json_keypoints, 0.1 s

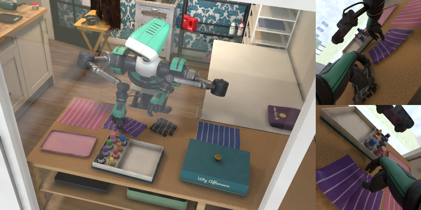R 585 -3 837, -7 0 -100, 99 9 -7, 35, tips 15 22 124, 24 72 125, 6 72 126, -10 41 66, -22 39 60. L 457 147 877, 8 -3 -100, -95 30 -9, 36, tips 15 -22 124, 24 -72 126, 6 -73 125, -10 -41 66, -21 -39 60. Base. Camera 1863 505 1993, -79 -19 -59, -28 96 7
{"right": {"points": [593.9, -3.6, 957.1, 558.2, -5.7, 839.3, 612.4, -0.9, 835.4], "thumb": [15.1, 22.1, 124.3], "index": [24.1, 71.6, 125.1], "middle": [6.0, 71.7, 125.6], "ring": [-10.0, 40.6, 65.8], "little": [-21.7, 39.3, 59.8]}, "left": {"points": [447.2, 150.4, 996.4, 430.6, 155.3, 874.4, 483.4, 138.3, 879.2], "thumb": [14.7, -21.8, 124.3], "index": [23.7, -72.3, 125.6], "middle": [6.0, -72.5, 125.2], "ring": [-9.9, -40.6, 65.9], "little": [-21.0, -39.2, 59.6]}, "base": [0.0, 0.0, 0.000]}

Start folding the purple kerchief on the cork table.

{"right": {"points": [593.1, -2.5, 950.6, 557.4, -1.6, 832.9, 611.7, -2.9, 829.0], "thumb": [14.7, 22.1, 124.5], "index": [24.1, 71.6, 125.0], "middle": [5.8, 71.0, 125.3], "little": [-21.5, 39.3, 59.9]}, "left": {"points": [447.2, 150.6, 996.6, 430.4, 155.4, 874.6, 483.4, 138.4, 879.4], "thumb": [14.8, -21.5, 124.3], "index": [23.7, -72.3, 124.9], "middle": [5.9, -72.6, 125.2], "little": [-21.6, -39.3, 59.2]}, "base": [0.0, -0.1, 0.000]}
